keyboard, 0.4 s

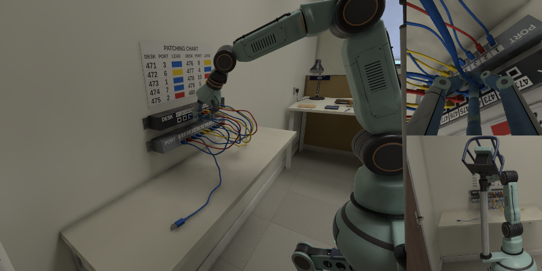R -30 204 794, -41 85 34, -87 -48 14, 0, tips 0 -11 148, 6 0 142, -4 2 146. Base. Camera 413, -2 33 94, 100 6 0

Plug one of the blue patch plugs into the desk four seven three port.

> a1 f2 w2 z7 middle -7 4 0
